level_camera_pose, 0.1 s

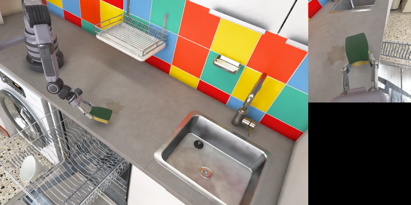R -187 816 734, 78 62 -11, -14 1 -99, 43. Camera 1806, 9 70 71, 99 -13 0
R453704434578562489486501401043

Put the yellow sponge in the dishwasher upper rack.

R453704433578562488485500401042
